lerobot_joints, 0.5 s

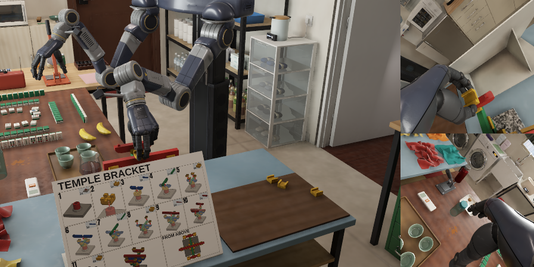R joints 12 45 4 104 7 -113 -11, 521 -281 318, 0 0 -100, 100 0 0, 96, tips 15 -12 123, 21 106 124, 4 106 125, -13 107 122, -28 104 102. L joints 4 57 10 60 -39 -93 48, 628 387 246, -1 -1 -100, -35 -94 1, 25, tips 15 -26 124, 24 -66 126, 6 -67 126, -10 -43 56, -22 -42 51. Torso joints 686. Base. Camera 1340 1281 837, -67 -61 -42, -68 73 1
{"right_j1.pos": 11.5, "right_j2.pos": 44.9, "right_j3.pos": 4.3, "right_j4.pos": 104.2, "right_j5.pos": 6.8, "right_j6.pos": -112.9, "right_j7.pos": -10.8, "right_grip.pos": 100, "right_thumb_x.pos": 14.9, "right_thumb_y.pos": -12.0, "right_thumb_z.pos": 123.1, "right_index_x.pos": 21.1, "right_index_y.pos": 105.6, "right_index_z.pos": 124.2, "right_middle_x.pos": 3.9, "right_middle_y.pos": 106.2, "right_middle_z.pos": 125.3, "right_ring_x.pos": -12.6, "right_ring_y.pos": 106.7, "right_ring_z.pos": 121.6, "right_little_x.pos": -28.2, "right_little_y.pos": 104.4, "right_little_z.pos": 102.2, "left_j1.pos": 3.8, "left_j2.pos": 56.7, "left_j3.pos": 10.2, "left_j4.pos": 60.2, "left_j5.pos": -39.1, "left_j6.pos": -93.2, "left_j7.pos": 47.6, "left_grip.pos": 26, "left_thumb_x.pos": 14.7, "left_thumb_y.pos": -26.2, "left_thumb_z.pos": 124.0, "left_index_x.pos": 23.9, "left_index_y.pos": -65.8, "left_index_z.pos": 125.6, "left_middle_x.pos": 6.5, "left_middle_y.pos": -66.7, "left_middle_z.pos": 125.5, "left_ring_x.pos": -10.0, "left_ring_y.pos": -43.2, "left_ring_z.pos": 55.6, "left_little_x.pos": -21.8, "left_little_y.pos": -41.8, "left_little_z.pos": 50.7, "t1.pos": 686.3, "forward.pos": 0.0, "left.pos": 0.0, "turn_left.pos": 0.0}

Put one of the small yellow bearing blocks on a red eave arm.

{"right_j1.pos": 11.5, "right_j2.pos": 44.9, "right_j3.pos": 4.3, "right_j4.pos": 104.2, "right_j5.pos": 6.9, "right_j6.pos": -112.9, "right_j7.pos": -10.8, "right_grip.pos": 100, "right_thumb_x.pos": 14.9, "right_thumb_y.pos": -11.9, "right_thumb_z.pos": 123.1, "right_index_x.pos": 21.1, "right_index_y.pos": 105.6, "right_index_z.pos": 124.3, "right_middle_x.pos": 3.9, "right_middle_y.pos": 106.2, "right_middle_z.pos": 125.3, "right_ring_x.pos": -12.6, "right_ring_y.pos": 106.7, "right_ring_z.pos": 121.6, "right_little_x.pos": -28.2, "right_little_y.pos": 104.3, "right_little_z.pos": 102.2, "left_j1.pos": 3.9, "left_j2.pos": 56.9, "left_j3.pos": 10.1, "left_j4.pos": 52.8, "left_j5.pos": -38.7, "left_j6.pos": -86.8, "left_j7.pos": 51.8, "left_grip.pos": 11, "left_thumb_x.pos": 16.6, "left_thumb_y.pos": -41.6, "left_thumb_z.pos": 119.6, "left_index_x.pos": 22.8, "left_index_y.pos": -57.7, "left_index_z.pos": 123.4, "left_middle_x.pos": 5.9, "left_middle_y.pos": -59.7, "left_middle_z.pos": 122.7, "left_ring_x.pos": -10.3, "left_ring_y.pos": -42.6, "left_ring_z.pos": 55.7, "left_little_x.pos": -21.3, "left_little_y.pos": -41.4, "left_little_z.pos": 51.1, "t1.pos": 686.4, "forward.pos": 0.1, "left.pos": 0.0, "turn_left.pos": 0.0}
